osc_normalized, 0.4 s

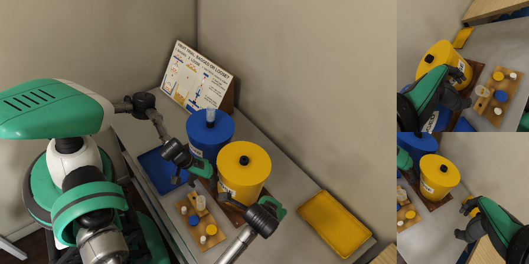R 469 -383 1085, -4 -2 -100, 86 50 -4, 44, tips 15 17 124, 24 76 125, 7 76 125, -10 40 66, -21 39 59. L 403 -137 957, -2 1 -100, -90 44 2, 48, tips 15 -15 124, 24 -78 125, 6 -78 126, -10 -41 66, -21 -40 59. Base. Camera 154 -632 1898, 28 59 -76, 90 -43 0

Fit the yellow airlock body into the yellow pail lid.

[0.000, 0.000, 0.000, 0.000, 0.000, 0.000, 0.09, 0.000, 0.000, 0.000, 0.000, 0.000, 0.000, 0.000, 0.000, 0.000, 0.000, 0.000, 0.000, 0.000, 0.000, 0.000, -0.056, -0.082, -0.173, 0.007, -0.001, -0.021, 0.00, 0.000, 0.000, 0.000, 0.000, 0.000, 0.000, 0.000, 0.000, 0.000, 0.000, 0.000, 0.000, 0.000, 0.000, 0.000, 0.000, 0.000, 0.000]
